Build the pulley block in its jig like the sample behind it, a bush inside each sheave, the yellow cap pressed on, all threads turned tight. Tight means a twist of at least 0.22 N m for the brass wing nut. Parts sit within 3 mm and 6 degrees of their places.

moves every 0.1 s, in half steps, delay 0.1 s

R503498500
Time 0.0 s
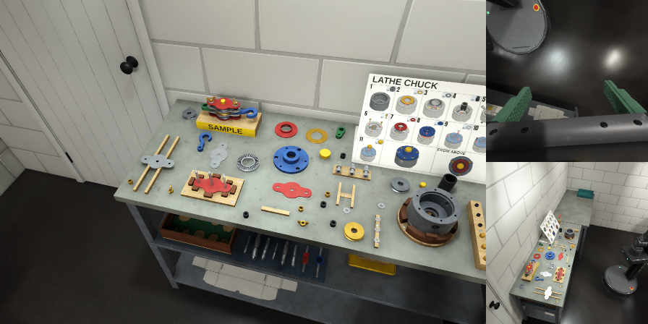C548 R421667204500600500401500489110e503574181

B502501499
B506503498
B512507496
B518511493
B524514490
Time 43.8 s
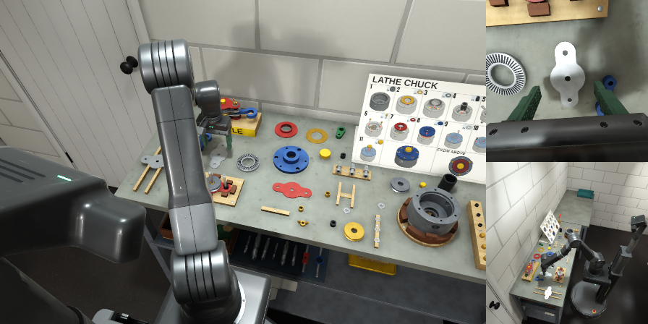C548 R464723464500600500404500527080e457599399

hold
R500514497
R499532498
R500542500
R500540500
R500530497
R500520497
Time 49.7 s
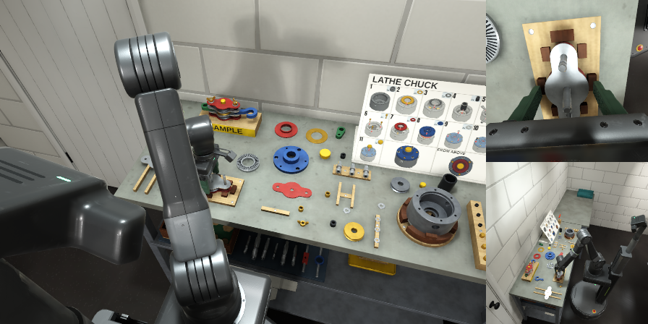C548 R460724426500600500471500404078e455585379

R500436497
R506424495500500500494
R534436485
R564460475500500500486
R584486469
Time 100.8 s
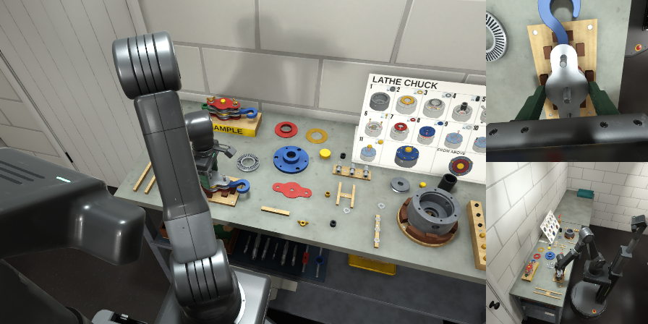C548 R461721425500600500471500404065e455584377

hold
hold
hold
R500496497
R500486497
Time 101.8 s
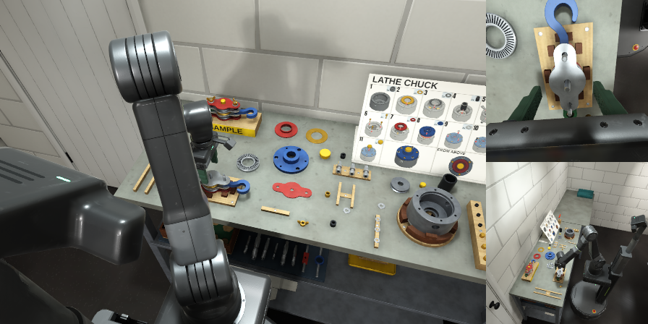C548 R466709425500600500471500404066e459579367

R596484485
R608502484500502500493
R610508483
R610510483499500498494
R610510483
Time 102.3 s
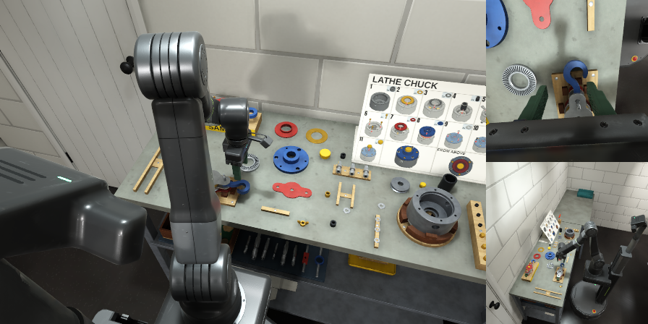C548 R492709421499600500470500405053e471579367

R611510484502500499493
R611508484
R611508481499500498494
R611508484
R610510483500500497493
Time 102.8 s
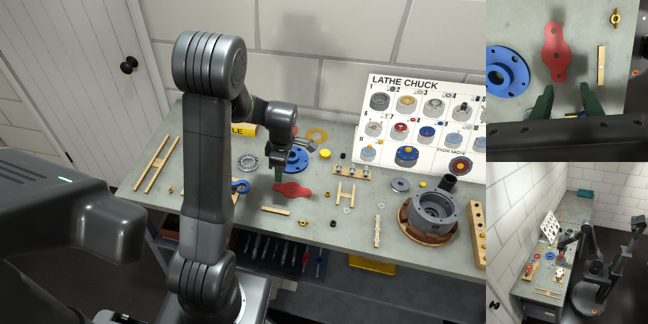C548 R522712417499600500470499405040e486582371

R610512483
R608518484500500500497
R599532485
R585542486
R560540490500500497500
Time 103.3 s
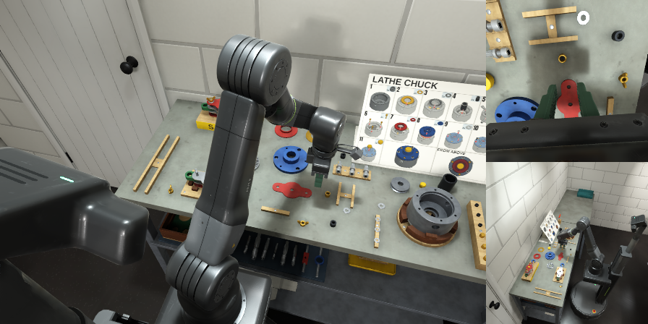C548 R552720413499600500470500405030e503590376

R537532492
R515516496
R502504499
hold
hold
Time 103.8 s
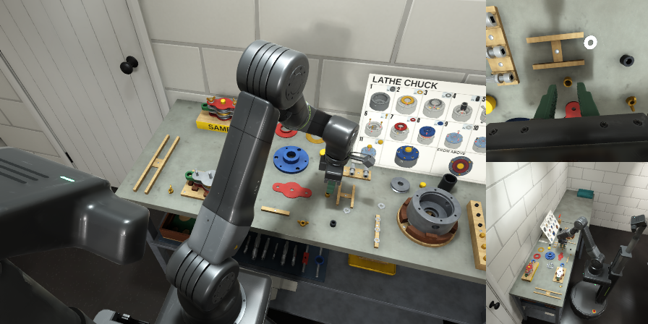C548 R555723413500600500470500405030e508593378

hold
R499498498
R496498498
hold
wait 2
R496512498
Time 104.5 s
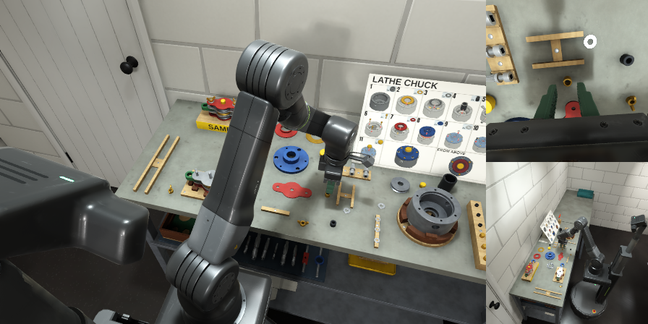C548 R555723413500600500470500405030e508593378

R493528498
R494538499
R497536500
R497528500
R497518500
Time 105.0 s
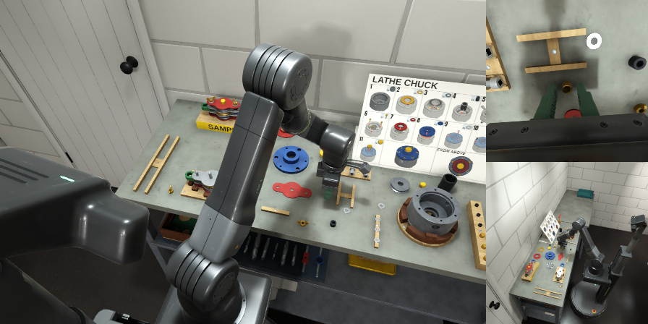C548 R554732413500600500470500405030e511597383

hold
hold
R499498498500500500478
hold
hold
hold
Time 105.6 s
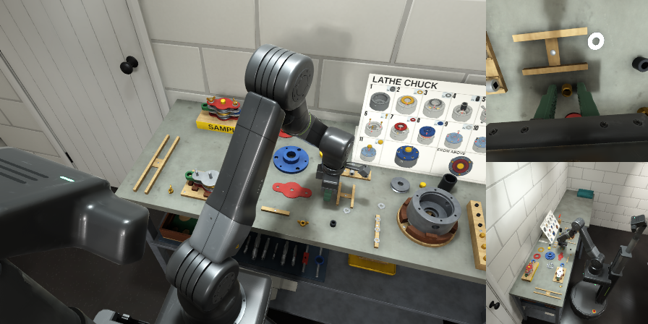C548 R554734413500600500470500405015e511598384

hold
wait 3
R499478498
R496454498
R483430500
R467420502
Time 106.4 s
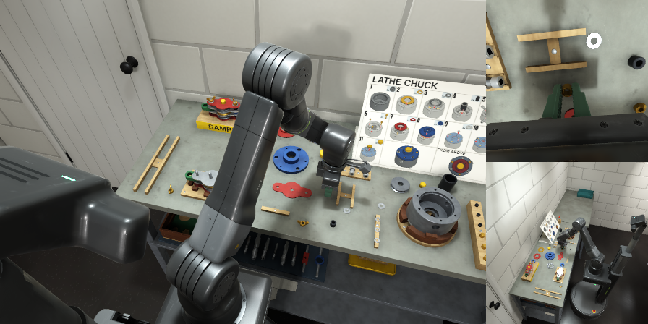C548 R553725413500600500470500405015e507593379

R440430507
R418450511
R405470514500498500500
R400482513
R397488513500500500500
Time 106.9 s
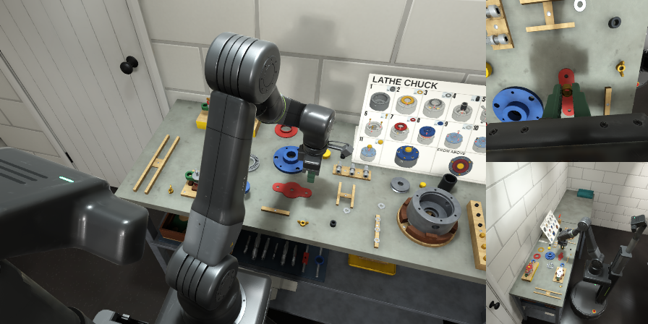C548 R534713415500600500471500404015e490583372

R398488511
R398488511
R400490513
R400490513
R400490513
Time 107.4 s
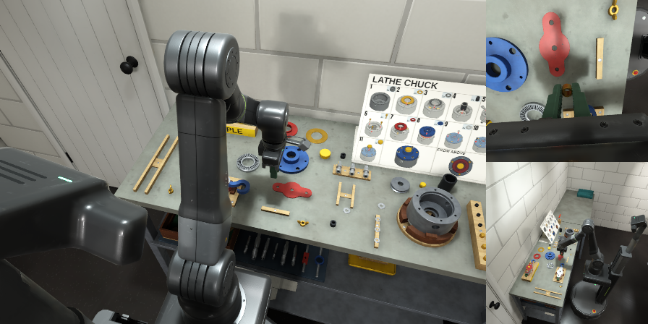C548 R504710419501600500470500404015e476579368

R400490513
R399490516
R398490514
R400492513
R404498512
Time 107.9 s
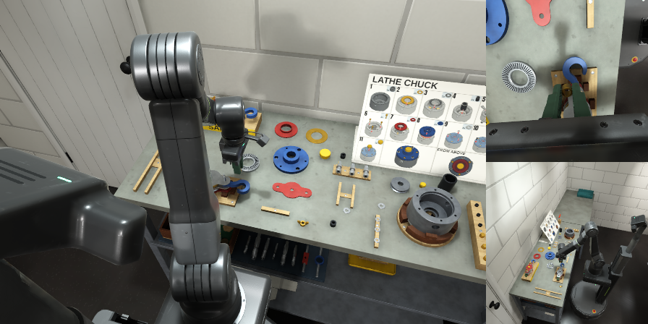C548 R479708423501600500470500404015e464578365

R414504512
R434506509
R458506507
R480504503
hold
